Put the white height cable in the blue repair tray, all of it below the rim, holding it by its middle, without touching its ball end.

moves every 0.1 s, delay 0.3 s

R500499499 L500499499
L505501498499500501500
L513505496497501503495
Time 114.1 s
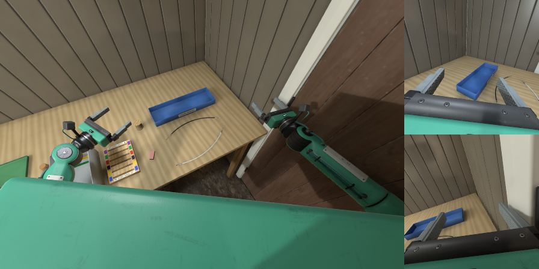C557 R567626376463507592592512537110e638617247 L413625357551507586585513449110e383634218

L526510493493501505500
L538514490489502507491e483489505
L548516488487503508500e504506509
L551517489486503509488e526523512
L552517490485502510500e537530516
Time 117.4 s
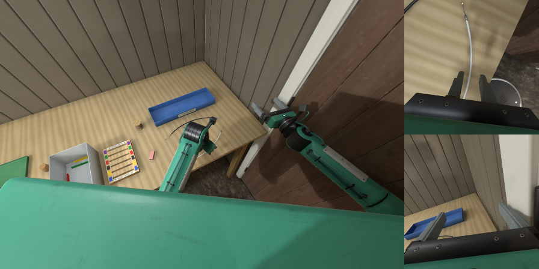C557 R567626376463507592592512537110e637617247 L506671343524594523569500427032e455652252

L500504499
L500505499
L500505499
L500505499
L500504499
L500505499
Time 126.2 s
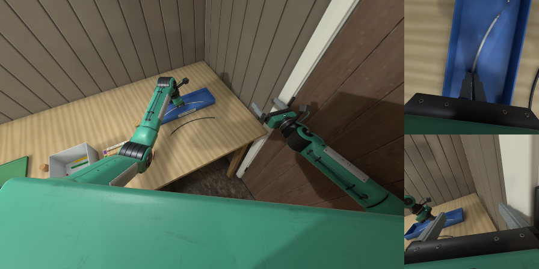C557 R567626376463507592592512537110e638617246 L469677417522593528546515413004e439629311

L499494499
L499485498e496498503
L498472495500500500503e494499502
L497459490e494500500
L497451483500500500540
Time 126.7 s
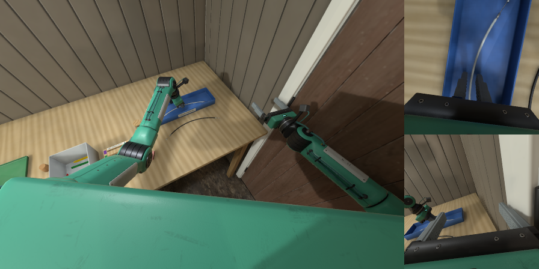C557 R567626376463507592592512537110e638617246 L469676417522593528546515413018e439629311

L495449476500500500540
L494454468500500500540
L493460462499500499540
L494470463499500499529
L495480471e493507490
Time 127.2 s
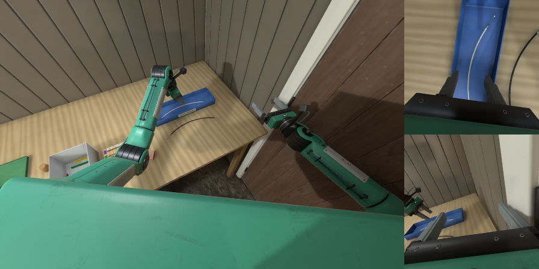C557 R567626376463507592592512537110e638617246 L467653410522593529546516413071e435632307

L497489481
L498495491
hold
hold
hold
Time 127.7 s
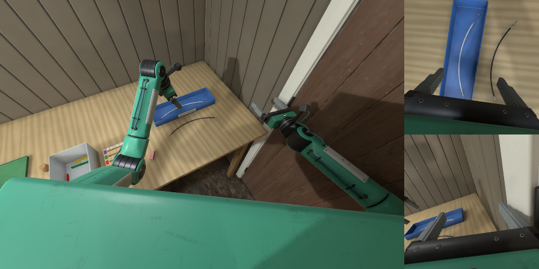C557 R567626376463507592592512537110e638617247 L465642396523593528547515413110e433636302

hold
hold
hold
hold
hold
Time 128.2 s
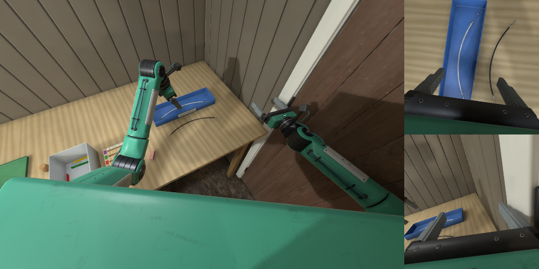C557 R567626376463507592592512537110e638617246 L465642395523593528546515413110e433636302

hold
hold
hold
hold
hold
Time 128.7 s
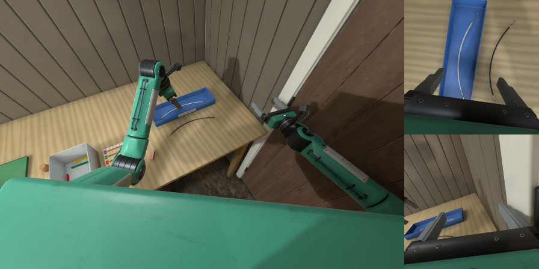C557 R567626376463507592592512537110e638617246 L465642395523593528546515413110e433636302

done
